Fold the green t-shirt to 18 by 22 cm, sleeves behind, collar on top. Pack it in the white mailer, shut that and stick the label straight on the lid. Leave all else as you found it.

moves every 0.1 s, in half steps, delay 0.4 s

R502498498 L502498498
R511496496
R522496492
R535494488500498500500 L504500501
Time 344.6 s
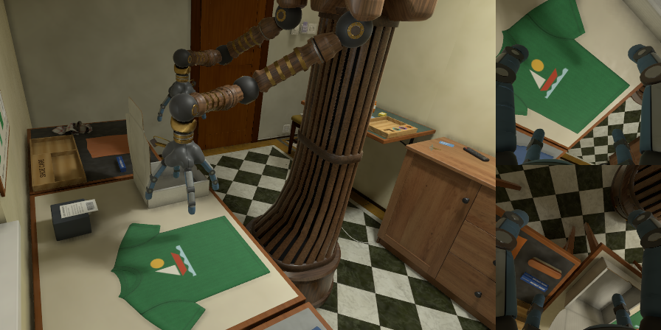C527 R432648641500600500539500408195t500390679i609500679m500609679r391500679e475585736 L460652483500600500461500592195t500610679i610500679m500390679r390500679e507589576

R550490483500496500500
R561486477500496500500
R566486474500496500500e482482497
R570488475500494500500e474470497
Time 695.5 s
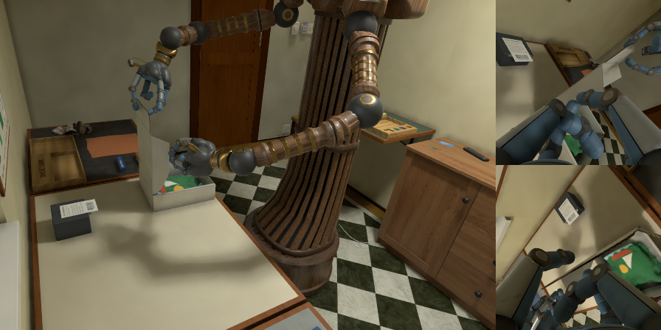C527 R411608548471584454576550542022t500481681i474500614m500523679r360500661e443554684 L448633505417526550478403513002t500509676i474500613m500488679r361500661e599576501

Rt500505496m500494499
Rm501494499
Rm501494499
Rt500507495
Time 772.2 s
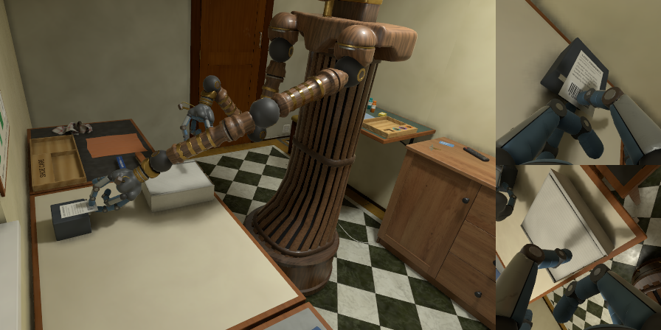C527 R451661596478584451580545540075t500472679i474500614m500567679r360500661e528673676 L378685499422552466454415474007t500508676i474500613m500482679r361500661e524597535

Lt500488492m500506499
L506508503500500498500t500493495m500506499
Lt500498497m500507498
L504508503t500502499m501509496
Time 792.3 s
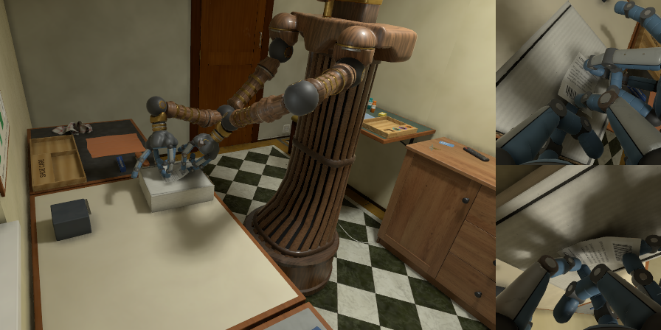C527 R430680555520590460568459440000t500493677i474500614m500511680r360500661e486646655 L448676564436574480434433466000t500504675i474500613m500490679r361500661e549572506

R502502502t500501498
Rt500502497
Rt500503497
Rt500502499
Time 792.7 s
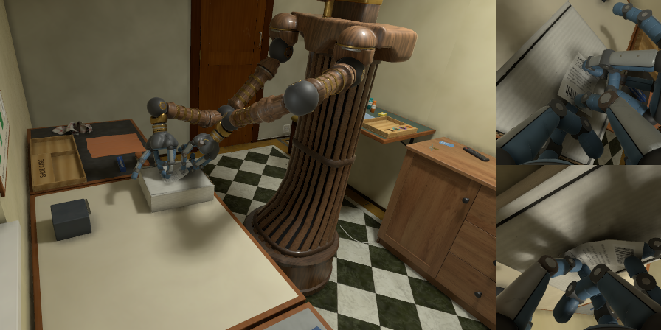C527 R429681555520590460568459440000t500495675i474500614m500511680r360500661e486646655 L448676564436574480434433466000t500504675i474500613m500490679r361500661e549572506

Rt500499502
Rt500498503
R502502502t500498503
R502504500t500498503
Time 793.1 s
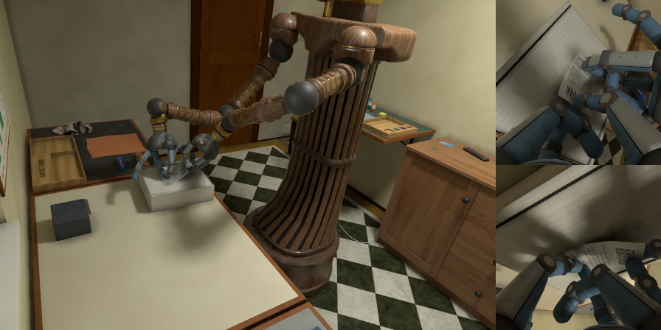C527 R430682555520590460568459440000t500495673i474500614m500511680r360500661e486646656 L448676564436574480434433466000t500504675i474500613m500490679r361500661e549572506

R502506500
R502498502
R502498500t500496502
R502500500t500496501
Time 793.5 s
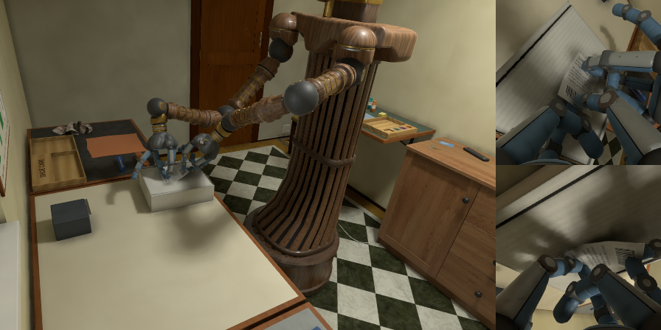C527 R429682555519590460568459440000t500496674i474500614m500512680r360500661e486646656 L448676564436574480434433466000t500504675i474500613m500490679r361500661e549572506

Rt500494501
Rt500493502
Rt500495501
Rt500498500 Lt500509501m500508495
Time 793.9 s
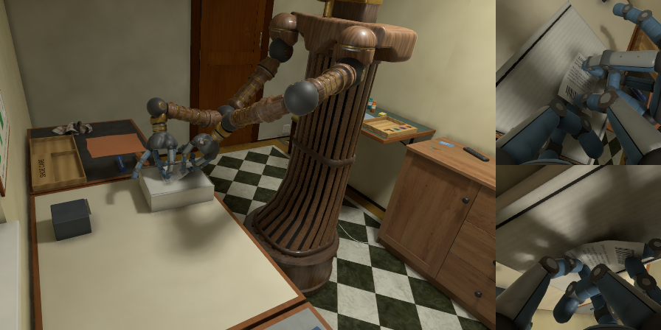C527 R429681555520590460568459440000t500496675i474500614m500512680r360500661e486646655 L448676564436574480434433466000t500504675i474500613m500490679r361500661e549572506

Rt500501499 Lt500509502m500512493
Rt500504500 Lt500510502m499512492
Rt500506500 Lt500510502m499512492
Rt500505502 Lt500510501m499509494
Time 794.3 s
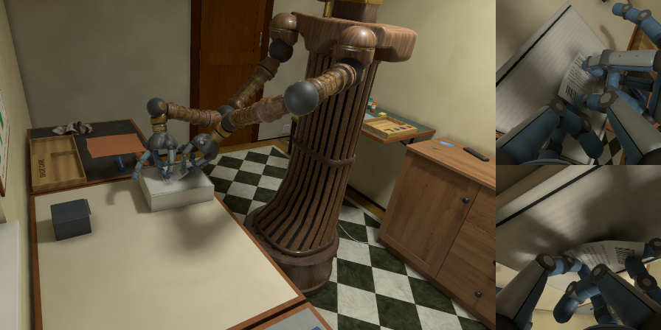C527 R430681555520590460568458440000t500493674i474500614m500511679r360500661e486646655 L448676564436574480434433466000t500505675i474500613m500490679r361500661e549572506

Rt500499503 Lt500510501m500504498
Rt500496503 Lt500510501m500496503
Rt500495502 Lt500504500m500489507
Rt500495501 Lt500499500m501488508
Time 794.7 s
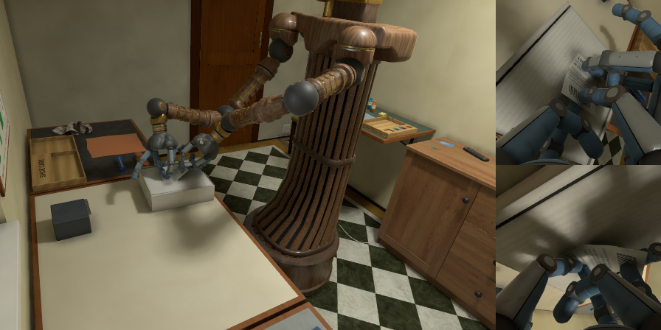C527 R429682555520590460568459440000t500497674i474500614m500512680r360500661e486646656 L448676563436574480434433466000t500518678i474500613m500500672r361500661e549572506

Rt500491502 Lt500496500m501487507
Rt500490503 Lt500497500m500490505
Rt500490503 Lm500496501
Rt500495501 Lm499502498
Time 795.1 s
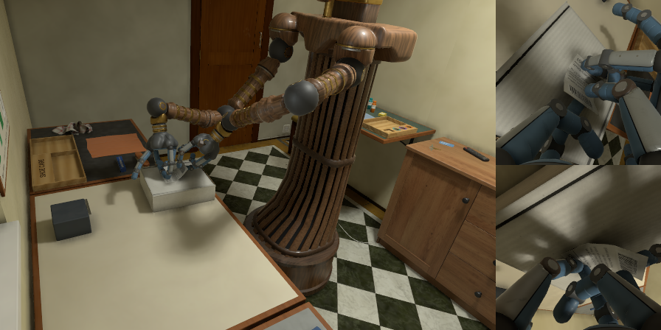C527 R430681555520590460568458440000t500497675i474500614m500513681r360500661e486646655 L448676564436574480434433466012t500528679i474500613m500496675r361500661e549572506

Rt500499500 Lm499508495
Rt500504500 L502498502m499509495
Rt500507500 L509496508
Rt500505502 L516498511m499504498
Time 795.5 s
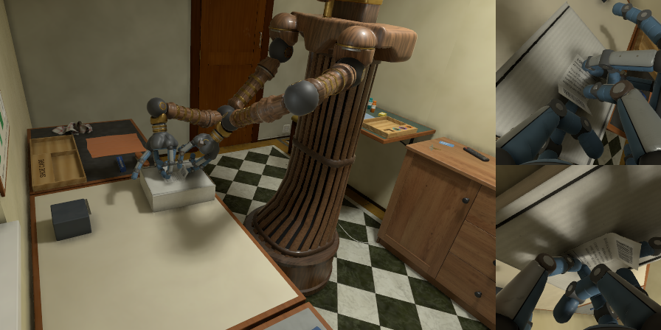C527 R430681555520590460568458440000t500492674i474500614m500510679r360500661e486646655 L448676563436574480434433466019t500524679i474500613m501486681r361500661e549572506

Rt500503502 L524500515500500498500m499503498
Rt500497502 L531498518m499504498
Rt500495502 L537496517500500498500t500499499e505498497
L542492512503500496500t500498499e509492496
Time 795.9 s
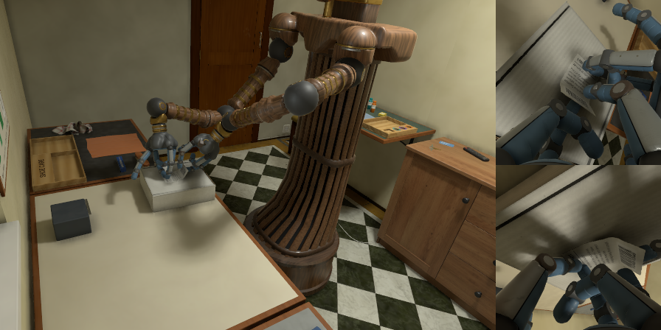C527 R429681555520590460568459440000t500496674i474500614m500512680r360500661e486646656 L449676564436574480434433466011t500524679i474500613m500494676r361500661e550573506

Rt500494501 L544482502503502496500e526480483
Rt500491502 L546472493505502497500t500498499e535468478
Rt500490503 L544468484505502495500
Rt500494501m500498499 L537468477505502495500
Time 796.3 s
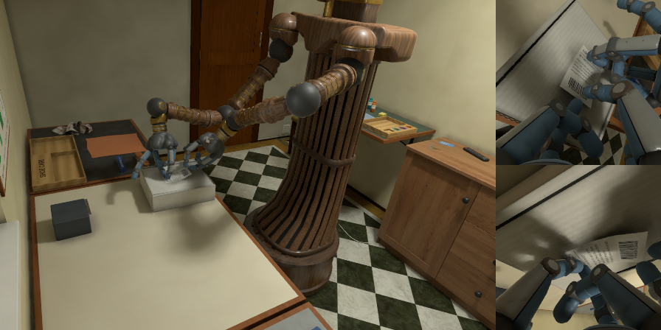C527 R430681555520590460568458440000t500497675i474500614m500513680r360500661e486646655 L456676567437575480433435466007t500524678i474500613m499497674r361500661e552572505

Rt500498500 L530470473
Rt500502500 L525474474503502496500
Rt500506500 L524474472e535456486
Rt500505502 L522474470503500496500
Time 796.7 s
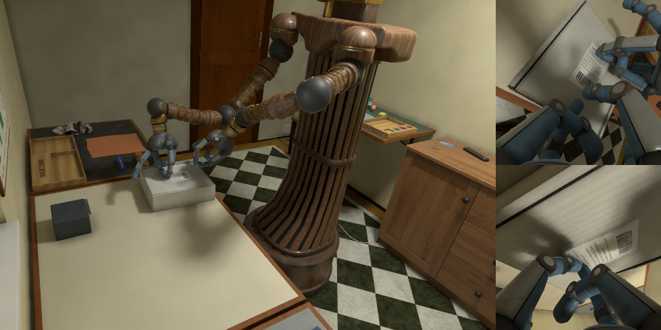C527 R430681555520590460568458440000t500493674i474500614m500511679r360500661e486646655 L466670565439578484430438465004t500522677i474500613m499498674r361500661e561564499

Rt500505501 L524474468503500496500
Rt500498503 L525474466503500496500
Rt500496502 L525476464e538458495
Rt500495501 L523476464502500498500
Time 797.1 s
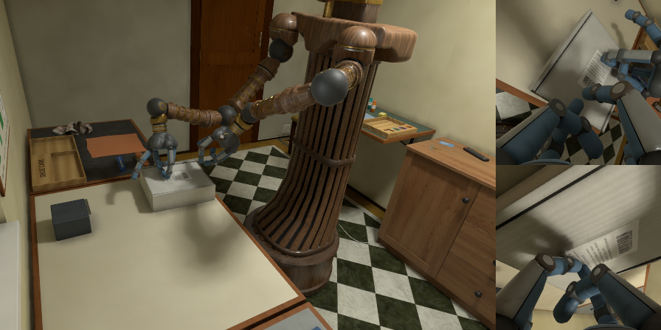C527 R429681555520590460568459440000t500496674i474500614m500511680r360500661e486646656 L472664558440579486429440464004t500522677i474500613m499498674r361500661e570556496

Rt500491502 L524476462503502496500
Rt500490503 L522476459
Rt500490503 L523476455503500496500e557484490
Rt500494501 L525476454e559488491
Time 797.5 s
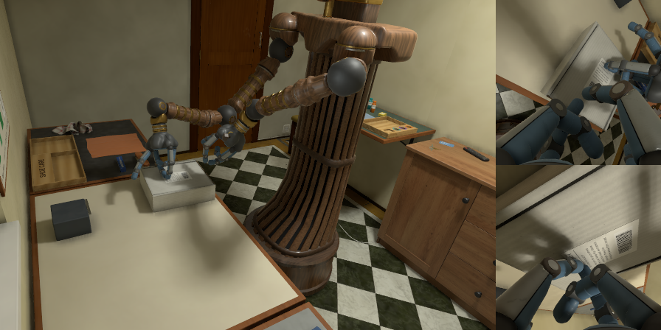C527 R430681555520590460568459440000t500497675i474500614m500513681r360500661e486646655 L477659550442581488427442463004t500522677i474500613m499498674r361500661e580547494

R500502502502500500500t500498500 L523478454502500498500
Rt500503500 L523480455502502498500e549480499
Rt500507500 L520482461e547496497
R502498502t500505502 L517484467500500498500e537490499
